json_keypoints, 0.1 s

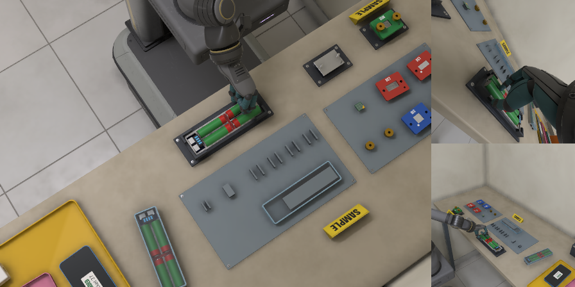R 381 -121 32, 20 -23 -95, 98 0 20, 14, tips 12 19 104, 13 55 104, 5 36 57. Base. Camera 704 -403 1230, -23 16 -96, 56 83 0
{"arm": {"points": [357.5, -92.6, 146.2, 364.6, -120.8, 28.6, 397.4, -120.7, 35.3], "thumb": [12.4, 19.4, 104.2], "index": [12.9, 55.0, 104.1], "middle": [5.4, 36.0, 57.1]}, "base": [0.0, 0.0, 0.000]}

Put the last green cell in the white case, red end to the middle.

{"arm": {"points": [358.3, -92.7, 145.7, 363.1, -120.9, 27.6, 400.4, -120.7, 35.2], "thumb": [12.6, 19.0, 104.1], "index": [12.8, 63.2, 105.4], "middle": [5.4, 36.8, 60.4]}}
